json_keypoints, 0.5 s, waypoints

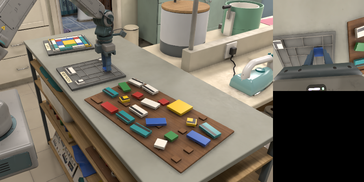R 563 305 44, 0 0 -100, 4 -100 0, 31. Base. Camera 158 -732 561, 41 76 -51, 88 -48 0
{"arm": {"points": [562.4, 305.2, 163.6, 561.6, 330.9, 43.6, 563.5, 279.5, 43.6]}, "base": [0.0, 0.0, 0.000]}

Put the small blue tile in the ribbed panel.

{"arm": {"points": [563.3, 305.0, 154.6, 561.8, 325.5, 34.6, 563.0, 284.0, 34.6]}, "base": [-0.1, 0.0, -0.001]}
